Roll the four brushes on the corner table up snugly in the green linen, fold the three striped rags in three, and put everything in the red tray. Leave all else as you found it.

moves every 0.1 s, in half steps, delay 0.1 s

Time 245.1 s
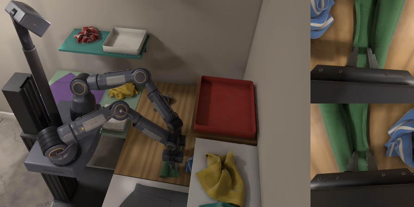C544 R514848479507600499598493479020e445747493 L519848507507600498402508521020e470742550

R503502498 L502502499
R502502499500500500504 L502502499499500498504
R502502496 L503502498
R501502497500502500503 L502502499502500499503
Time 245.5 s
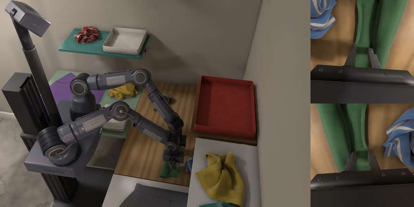C544 R515848479508600498598492480027e446748493 L520848506507600498402508521027e470742550

R501502497 L502502499
R502502499499500498504 L502502499500500500504
R503502498 L503502498
L503502498499500498497
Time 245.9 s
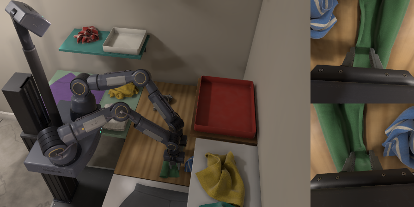C544 R516848478508600498597492479034e446748492 L521848506507600499402507521034e470743550

R501502497
hold
L499502498500500500509
hold
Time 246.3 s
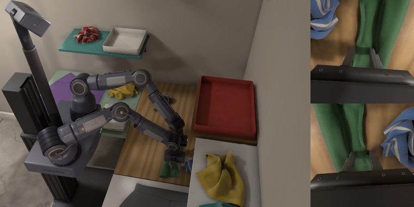C544 R516848478508600498598492479034e446749492 L521848506508600498402508521031e470743550

hold
hold
hold
hold
